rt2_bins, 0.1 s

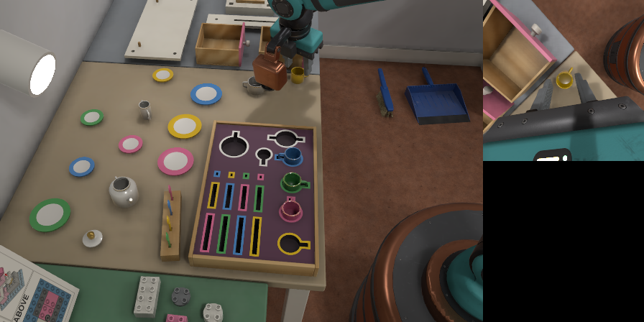R 535 -381 46, -12 -22 -97, -87 49 0, 44. Camera 560 505 731, 8 -64 -77, -99 -12 0

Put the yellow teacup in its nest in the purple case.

0 128 128 125 128 128 128 154
